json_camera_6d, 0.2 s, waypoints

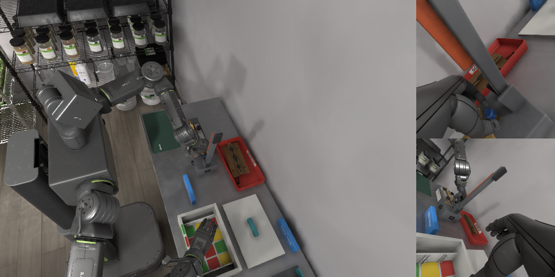R -22 343 912, 11 20 97, 37 -92 15, 81, tips 13 -11 103, 18 89 104, 3 89 105, -11 90 102, -24 88 86. L -18 84 1237, -7 59 80, -98 10 -16, 12, tips 13 -22 104, 13 -56 105, 6 -37 57, -8 -33 51, -18 -33 46. Base. Camera 1978, 7 -59 -80
{"right": {"position": [-0.022, 0.343, 0.912], "rotation": [-0.923, -0.343, 0.174, 0.369, -0.918, 0.149], "gripper": 0.081, "thumb": [0.013, -0.011, 0.103], "index": [0.018, 0.089, 0.104], "middle": [0.003, 0.089, 0.105], "ring": [-0.011, 0.090, 0.102], "little": [-0.024, 0.088, 0.086]}, "left": {"position": [-0.018, 0.084, 1.237], "rotation": [0.176, 0.798, -0.576, -0.982, 0.102, -0.158], "gripper": 0.012, "thumb": [0.013, -0.022, 0.104], "index": [0.013, -0.056, 0.105], "middle": [0.006, -0.037, 0.057], "ring": [-0.008, -0.033, 0.051], "little": [-0.018, -0.033, 0.046]}, "base": [0.000, 0.000, 0.000]}

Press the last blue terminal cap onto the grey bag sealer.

{"right": {"position": [-0.022, 0.343, 0.912], "rotation": [-0.923, -0.343, 0.174, 0.369, -0.917, 0.149], "gripper": 0.081, "thumb": [0.013, -0.010, 0.104], "index": [0.018, 0.089, 0.104], "middle": [0.003, 0.089, 0.105], "ring": [-0.011, 0.090, 0.102], "little": [-0.023, 0.088, 0.086]}, "left": {"position": [-0.017, 0.073, 1.225], "rotation": [0.175, 0.798, -0.576, -0.982, 0.102, -0.158], "gripper": 0.012, "thumb": [0.012, -0.021, 0.104], "index": [0.013, -0.057, 0.105], "middle": [0.006, -0.037, 0.059], "ring": [-0.008, -0.033, 0.053], "little": [-0.018, -0.033, 0.049]}, "base": [0.000, 0.000, 0.000]}
